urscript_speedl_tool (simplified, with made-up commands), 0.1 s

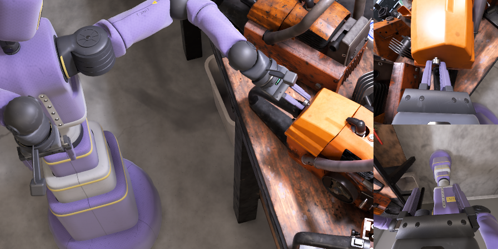R -323 1028 468, 0 100 0, -97 0 -25, 68. L 190 1198 677, 76 57 -33, -60 39 -70, 16. Camera 1367, -5 89 46, 100 6 0

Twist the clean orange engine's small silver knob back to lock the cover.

right: speedl(in_tool([0.000, 0.000, 0.000, 0.00, 0.00, 0.00]), a=5)
right: rq_move(0)
left: speedl(in_tool([0.000, 0.005, 0.000, 0.42, 0.02, 0.59]), a=5)
left: rq_move(254)
